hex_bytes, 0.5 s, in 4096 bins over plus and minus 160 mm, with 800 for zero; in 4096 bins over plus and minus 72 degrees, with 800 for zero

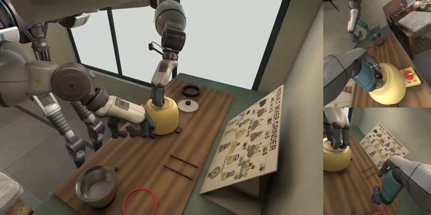R -97 432 394, 0 100 0, 100 0 1, 22, tips 24 29 133, 25 88 135, 9 54 93. L -12 461 646, 0 100 1, 30 -1 95, 33, tips 25 -32 153, 34 -85 155, 8 -86 154. Base. Camera 629, -1 62 78, 100 2 0

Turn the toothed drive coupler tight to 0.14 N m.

800800800800800800D1580080080080080080080080080080E7FE8017F2805507B977F480B7FD800800800803810802800800800
